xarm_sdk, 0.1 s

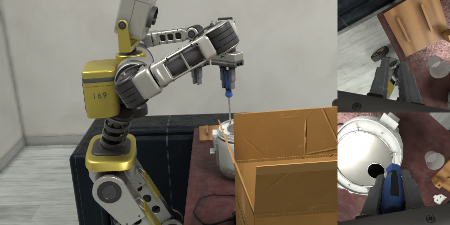R 373 46 319, 2 -2 -100, -66 75 -3, 24. L 290 391 243, -1 0 -100, 69 -73 0, 15. Base. Camera 128 -1618 817, 1 94 -33, 100 -4 -7
right.set_servo_cartesian([372.7, 45.8, 318.7, -178.4, -0.2, -138.9])
right.set_gripper_position(185)
left.set_servo_cartesian([290.1, 390.6, 243.0, -179.8, 0.3, 43.5])
left.set_gripper_position(112)
base.move(0.0, 0.0, 0.0)

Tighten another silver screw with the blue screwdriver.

right.set_servo_cartesian([373.6, 47.2, 313.7, -177.9, -0.3, -166.4])
right.set_gripper_position(0)
left.set_servo_cartesian([290.3, 390.5, 242.9, -179.8, 0.3, 43.5])
